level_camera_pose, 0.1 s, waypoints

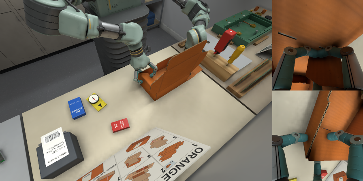R 50 531 430, 28 95 -16, 43 -27 -86, 52, tips 0 -33 135, 30 15 137, -31 17 136. L 244 578 465, -12 97 -22, 99 13 0, 1, tips 0 8 128, 6 -2 128, -10 -7 130. Base. Camera 578, 1 84 55, 100 -1 0
R513633357528595484543473414052t500500500i500500500m500500500 L561645366488597478599513500001t500500500i500500500m500500500 B500500500

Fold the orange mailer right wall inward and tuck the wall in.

R512636357522597489545479413034t500502500i495499499m507498499 L561649367487597479599513499001t500489493i484509487m519512484 B500499500
